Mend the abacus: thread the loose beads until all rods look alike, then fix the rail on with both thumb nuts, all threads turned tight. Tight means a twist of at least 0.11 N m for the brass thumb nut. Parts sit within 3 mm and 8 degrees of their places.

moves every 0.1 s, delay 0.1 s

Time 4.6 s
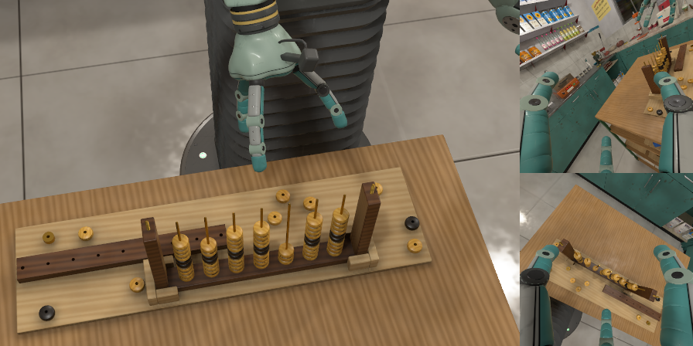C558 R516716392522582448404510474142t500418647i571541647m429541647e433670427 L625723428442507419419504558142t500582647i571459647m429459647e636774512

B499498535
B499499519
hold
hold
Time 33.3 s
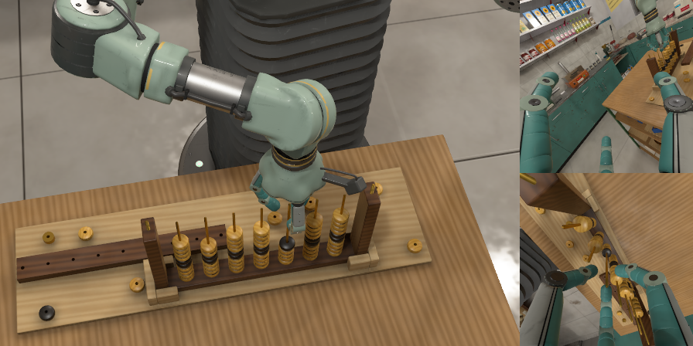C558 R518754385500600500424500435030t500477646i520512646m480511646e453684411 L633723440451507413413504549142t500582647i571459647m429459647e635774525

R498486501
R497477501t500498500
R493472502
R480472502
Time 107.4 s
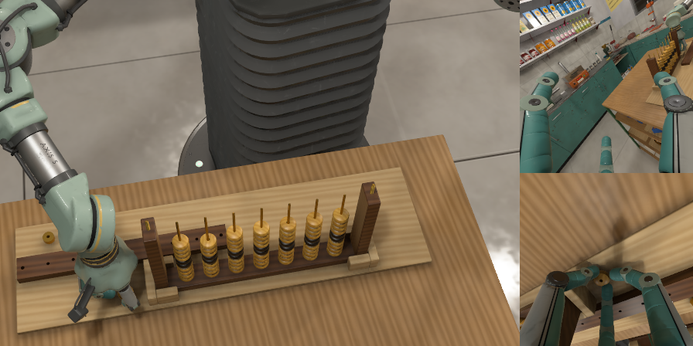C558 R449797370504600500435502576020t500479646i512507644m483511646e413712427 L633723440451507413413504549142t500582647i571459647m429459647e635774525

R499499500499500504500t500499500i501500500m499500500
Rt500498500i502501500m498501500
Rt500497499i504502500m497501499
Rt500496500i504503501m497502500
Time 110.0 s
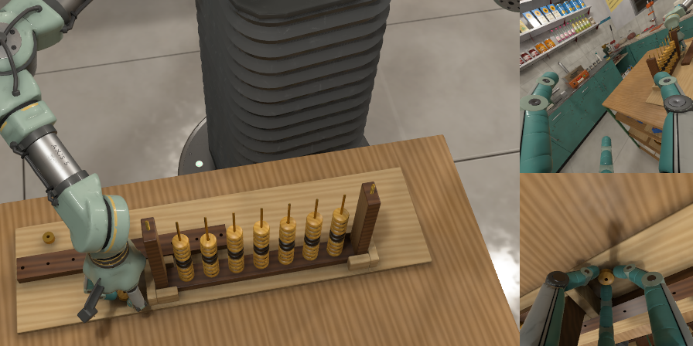C558 R451797370500600500435500576024t500480646i517510646m482510646e415711425 L633723440451507413413504549142t500582647i571459647m429459647e635774525

Rt500504498i493496497m506496497
hold
Rt500505499m506497498
hold
hold
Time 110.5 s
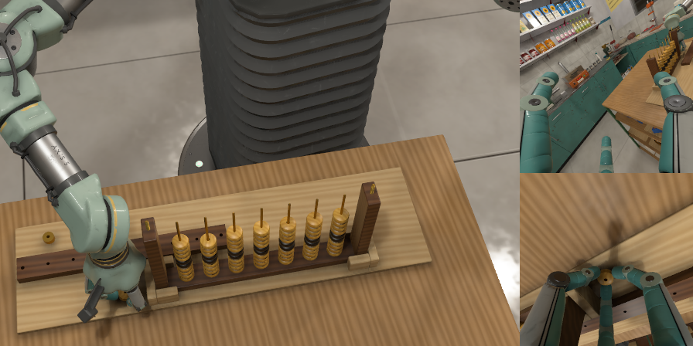C558 R451798370500600500435500576021t500481646i516509646m484509646e415712425 L633723440451507413413504549142t500582647i571459647m429459647e635774525

hold
R499494502
R499485502
R500468501
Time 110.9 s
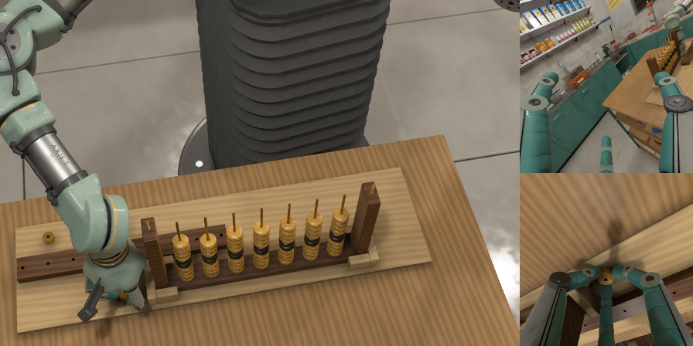C558 R451797371500600500435500576021t500482647i516509646m484509646e415711425 L633723440451507413413504549142t500582647i571459647m429459647e635774525

R501452501m506496497
R503439502500499500500
R504432503500497500500
R506428503500492500500
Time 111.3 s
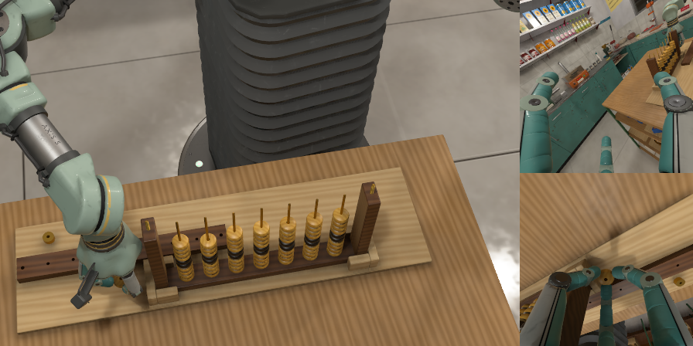C558 R451782370500600500434500575021t500482647i516509646m484509646e413705427 L633723440451507413413504549142t500582647i571459647m429459647e635774525

R508428504500488500500e503465501
R512429504501485500500
R517430506501484500500
R524432507500484500500
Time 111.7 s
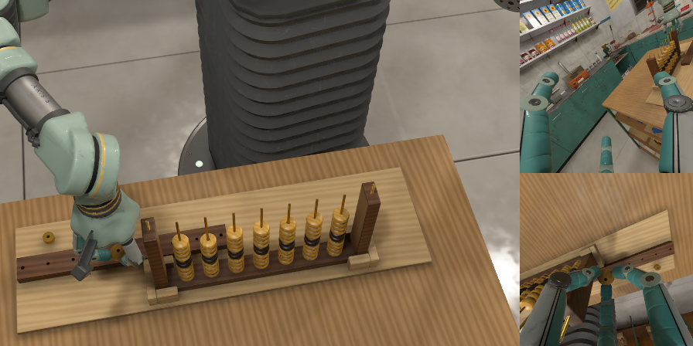C558 R454758371500600500425500566021t500482647i516509646m484509646e412694428 L633723440451507413413504549142t500582647i571459647m429459647e635774525

R531437509500484500500
R542448512500484500500
R552462515500484501500
R557482516500485500500
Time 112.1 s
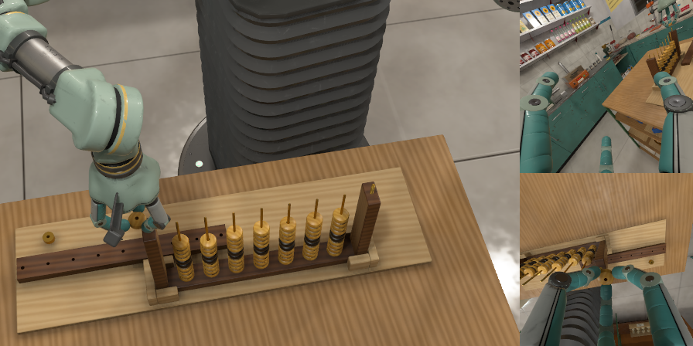C558 R465738374501600500414500551021t500482647i516509646m484509646e417684427 L633723440451507413413504549142t500582647i571459647m429459647e635774525

R555499515500486500500
R543510512500489500500
R531511509500492500500
R517509506
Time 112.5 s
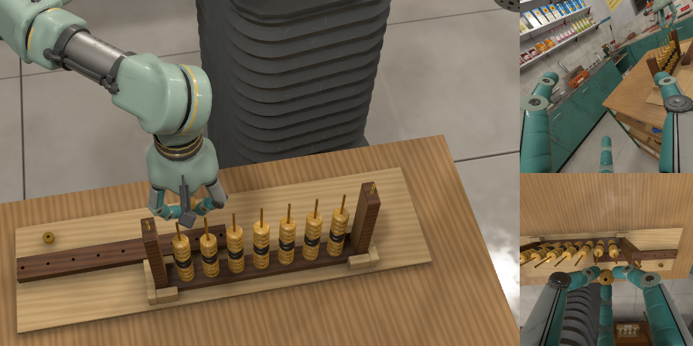C558 R483738378500600500407500537021t500482647i516509646m484509646e426680422 L633723440451507413413503549142t500582647i571459647m429459647e635774525

R510505505500497499500
R505503503
hold
R501500501
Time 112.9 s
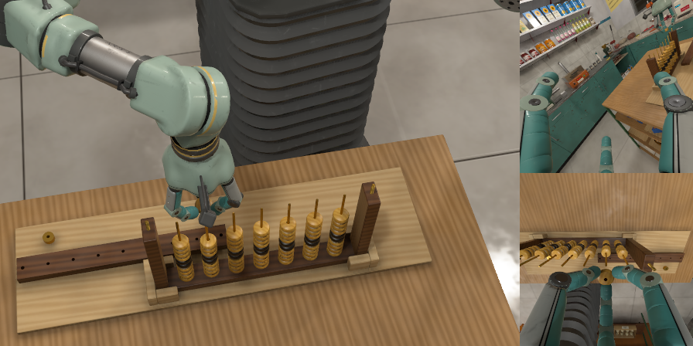C558 R487740379500600500406500534021t500482647i516509646m484509646e429681420 L633723440451507413413504549142t500582647i571459647m429459647e635774525

hold
hold
Rt500505497i495496498m505497498
hold
hold
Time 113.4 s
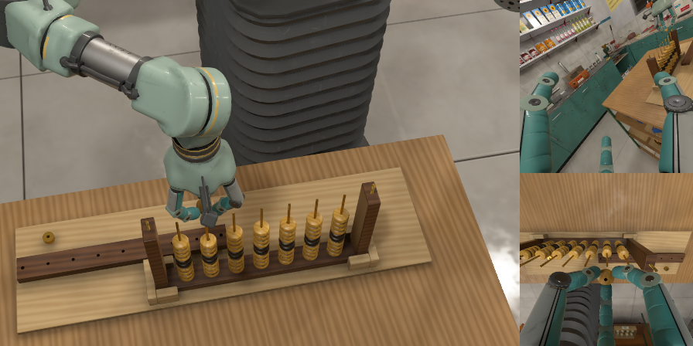C558 R487740379500600500406500534021t500482646i516509646m484509646e429681420 L633723440451507413413504549142t500582647i571459647m429459647e635774525

hold
R499505501
R498510501
R498515501
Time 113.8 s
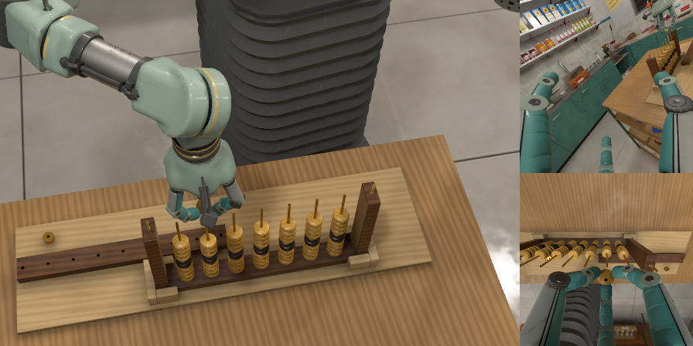C558 R487741379500600500406500534021t500482646i516509646m484509646e429682420 L633723440451507413413504549142t500582647i571459647m429459647e635774525

R498516500
R499515501
R499514501
R499516501
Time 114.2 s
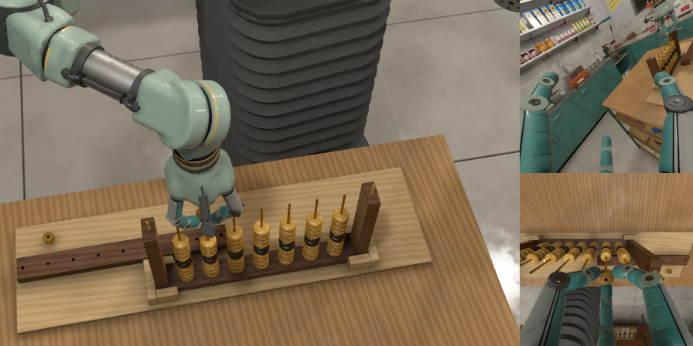C558 R487746379500600500406500534021t500482646i516509646m484509646e428685420 L633723440451507413413504549142t500582647i571459647m429459647e635774525

R499518501
R499516501
R500512501
R500507501
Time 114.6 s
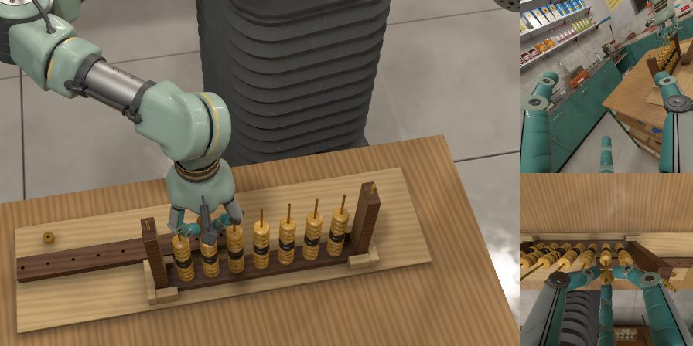C558 R486752379500600500406500534021t500482646i516509646m484509646e428688419 L633723440451507413413504549142t500582647i571459647m429459647e635774525

hold
R499501501
R499500501
hold
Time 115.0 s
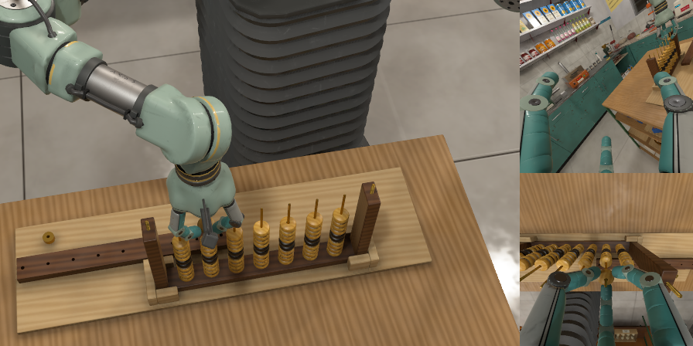C558 R486754379500600500406500534021t500482646i516509646m484509646e428689419 L633723440451507413413504549142t500582647i571459647m429459647e635774525

hold
hold
Rt500503499i496497498m504497498
Rt500501499i498499499m501499499
Rt500499500i501500500m499500500
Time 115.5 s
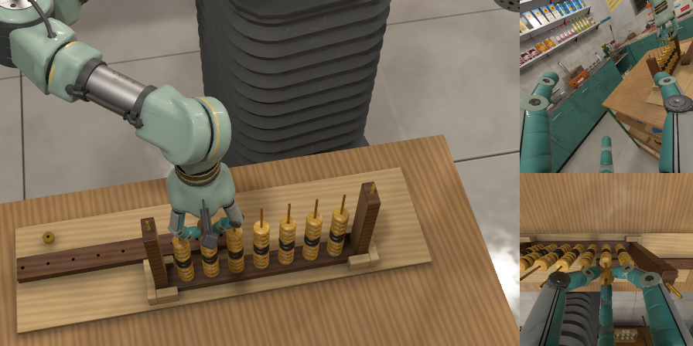C558 R486754379500600500406500534021t500481646i516509646m484509646e428689419 L633723440451507413413504549142t500582647i571459647m429459647e635774525

Rt500498500i502501500m498501500
Rt500497500i503502500m498502500
Rt500498500i502501500
Ri502501500m498501500
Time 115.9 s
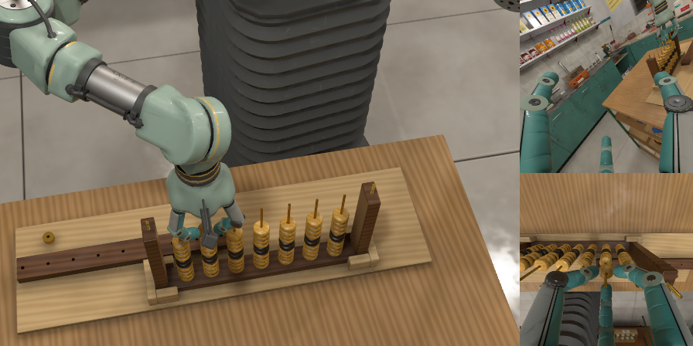C558 R486754379500600500406500534026t500479646i518510646m482511646e428689419 L633723440451507413413504549142t500582647i571459647m429459647e635774525

Rt500499500i502501500
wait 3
R500492501t500497500i502501500m498501500
R499485501t500495500i504503500m496503500
R498476502t500487500i511507500m489507500
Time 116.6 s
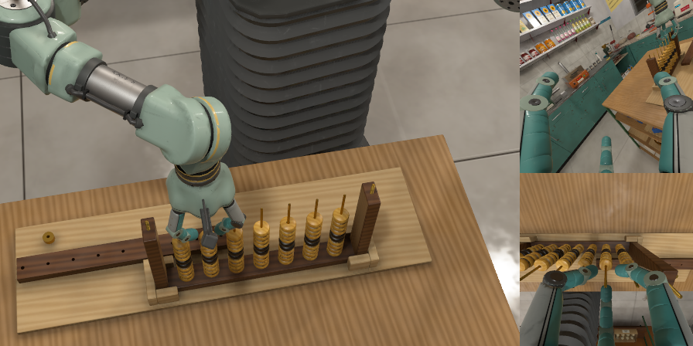C558 R486754379500600500406500534031t500477646i521512646m480512646e428689419 L633723440451507413413504549142t500582647i571459647m429459647e635774525

R494470503500502500500t500481500i517510500m483510500
R484465506500508500500i514508500
R471463510500513500500t500491500
R457464516500518500500
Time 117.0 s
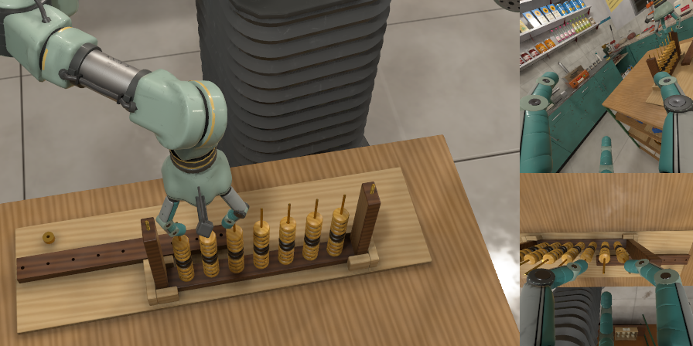C558 R485745379500600500407500536066t500458646i535520647m465520646e427685420 L633723440451507413413504549142t500582647i571459647m429459647e635774525

R447470519500521500500
R441483522501523500500
R439500522501523500500
R445521520501523500500
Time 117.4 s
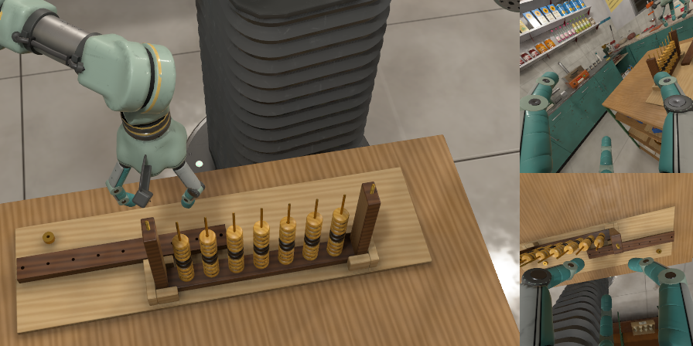C558 R469735385501600499417501556073t500455646i538522647m462522646e414682430 L633723440451507413413504549142t500582647i571459647m429459647e635774525

R453539516501523501500
R465553512500523501500
R475561508500523501500
R484565505500523500500e490526507
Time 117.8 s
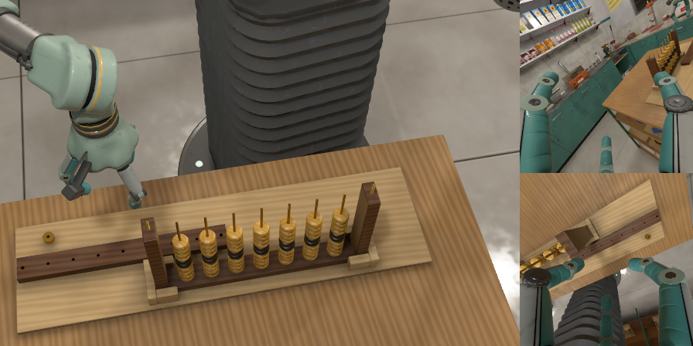C558 R453745391500600500435500576073t500455646i538522647m462522646e402691440 L633723440451507413413504549142t500582647i571459647m429459647e635774525

R490567503500523500500e496523501
R495567501500523500500e500521497
R498566500500522500500e503522493
R500558499499520500500e506520491
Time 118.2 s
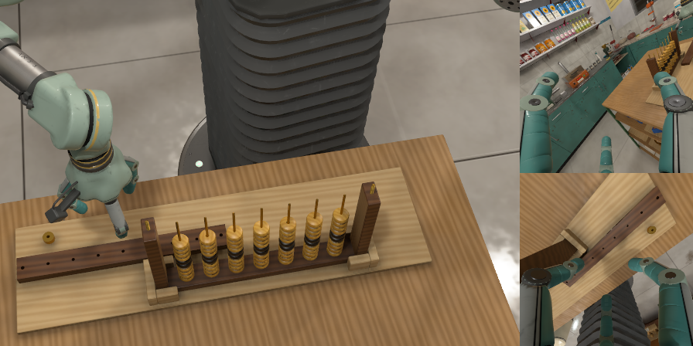C558 R448768392500600501458500591073t500455646i538522647m462522646e399699441 L633723440451507413413504549142t500582647i571459647m429459647e635774525

R501548499499516500500e507515491
R502533500499512500500
R502521501499508500500
R501512500
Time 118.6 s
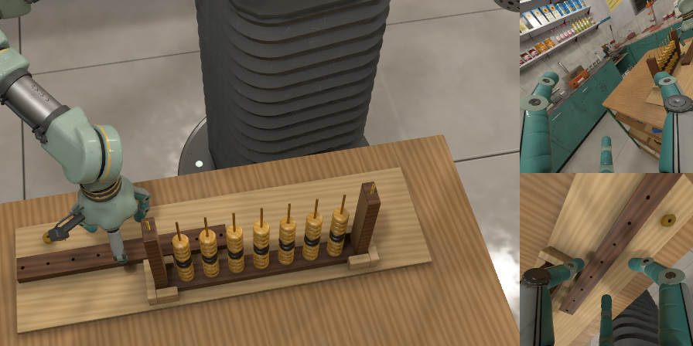C558 R448786391500600500477500597073t500455646i538522647m462522646e401705439 L633723439451507413413504549142t500582647i571459647m429459647e635774525

R501507500500503500500
hold
hold
R500499501
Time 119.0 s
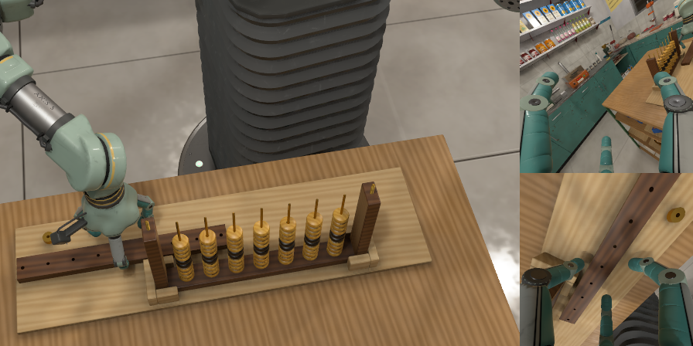C558 R449790391500600500482500598073t500455646i538522647m462522646e402706438 L633723440451507413413504549142t500582647i571459647m429459647e635774525

hold
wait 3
R500504501499500499500
R500510501
R499515502
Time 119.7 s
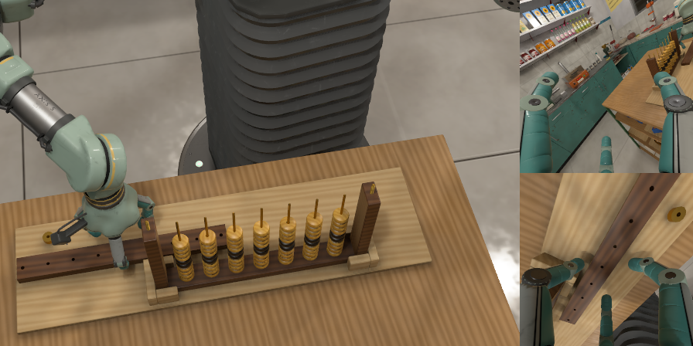C558 R449790391500600500482500598073t500455646i538522647m462522646e402707438 L633723440451507413413504549142t500582647i571459647m429459647e635774525

R499517502
R500514502
R500510501
R500505501
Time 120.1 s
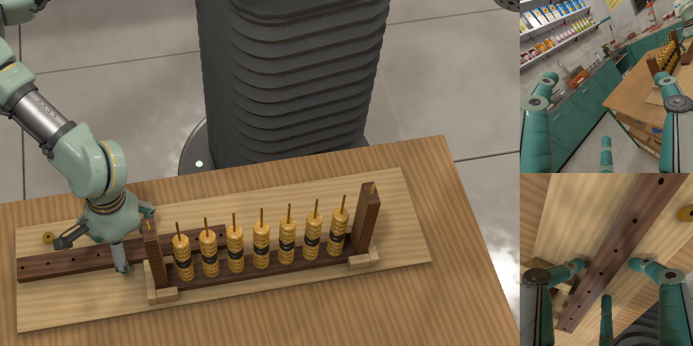C558 R449796391501600500482500598073t500455646i538522647m462522646e402709437 L633723440451507413413504549142t500582647i571459647m429459647e635774525

R500502501
R500501501
hold
hold
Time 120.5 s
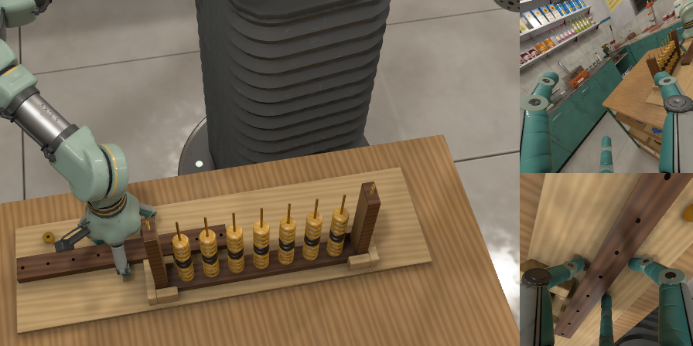C558 R449797391501600500482500598073t500455646i538522646m462522646e403709437 L633723440451507413413504549142t500582647i571459647m429459647e635774525

Rt500508500i493496500m507496500
Rt500512500i490494500m510494500
Rt500511500i490494500m510494500
R500499501t500501500i499499500m501499500
Rt500502499i497498499m503498499
